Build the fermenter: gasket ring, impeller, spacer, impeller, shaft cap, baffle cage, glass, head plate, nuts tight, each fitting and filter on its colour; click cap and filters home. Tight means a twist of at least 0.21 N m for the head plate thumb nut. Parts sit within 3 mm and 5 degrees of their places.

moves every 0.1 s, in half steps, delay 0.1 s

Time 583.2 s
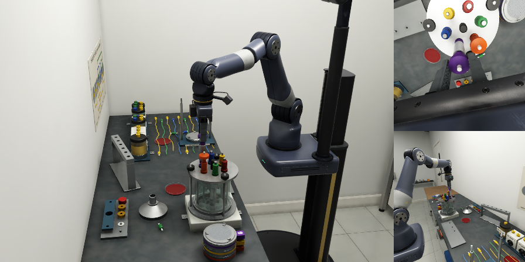C524 R506643552501600500513500401032e566572611

hold
R501506504
R501514504
R501512504
hold
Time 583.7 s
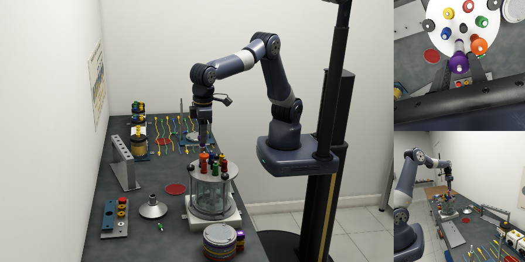C524 R506645552501600500513500401032e566572611

hold
R503498503500500500512
hold
hold
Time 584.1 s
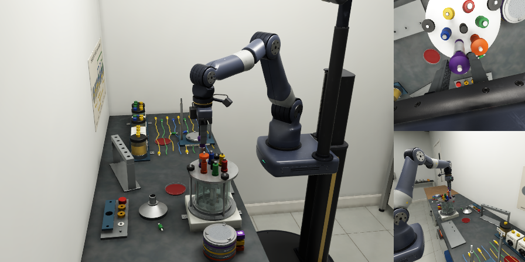C524 R506645552501600500513499401038e566572611

hold
R501496502
R501482502
R501462504
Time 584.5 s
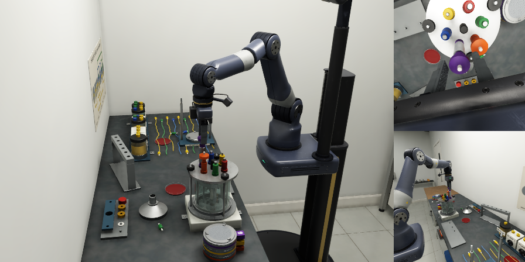C524 R506644552501600500513500401044e566572611

R505432507
R511412513
R530408530
R546420547
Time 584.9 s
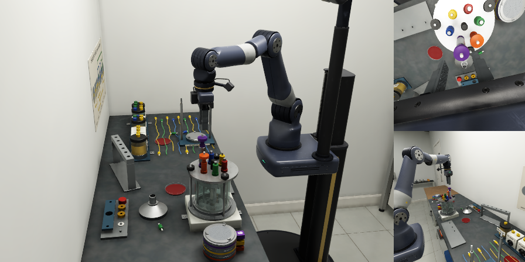C524 R508629553501600500513500401044e568570612

R560440562
R563460565
R549488549
R530510530
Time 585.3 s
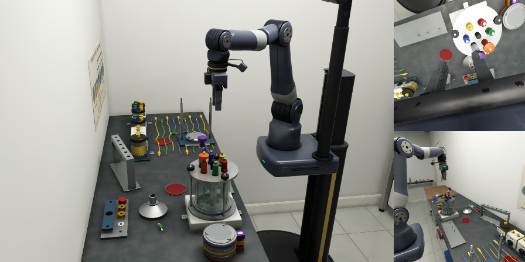C524 R520618565500600499513499401044e579562624

R511514513
hold
hold
hold
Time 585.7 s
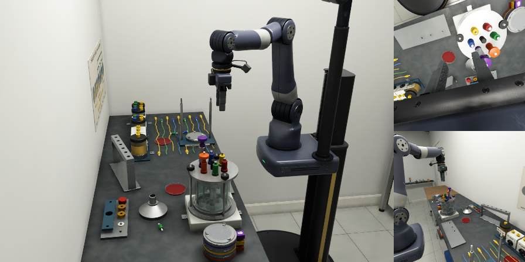C524 R522620568501600500513500401044e583560627

R501498504
hold
hold
hold
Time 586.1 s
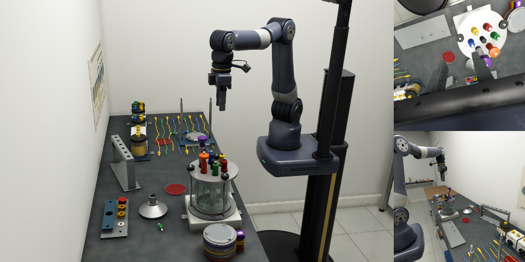C524 R522620568501600500513500401044e583560627

hold
hold
hold
hold
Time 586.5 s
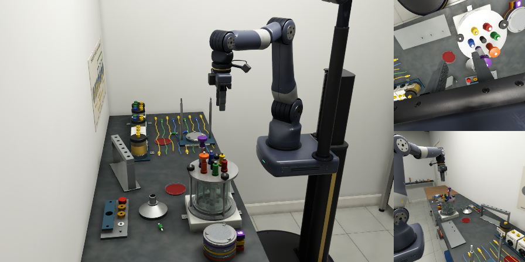C524 R522620568501600500513500401044e583560627

done
